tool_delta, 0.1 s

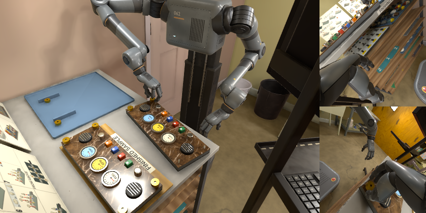R -28 597 877, 0 100 -1, 85 0 -52, 34, tips 17 22 123, 26 72 125, 6 72 124, -13 40 66. L 274 751 802, 0 100 0, 91 0 41, 80, tips 17 2 123, 28 -94 124, 6 -95 125, -17 -96 121. Base. Camera 1533, 1 60 80, 100 -1 0

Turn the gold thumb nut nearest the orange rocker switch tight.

R500500494500500481500t500500500i500500500m500500500r500500499 L500500500500500500501t500500500m500501500r500500500 B500500500
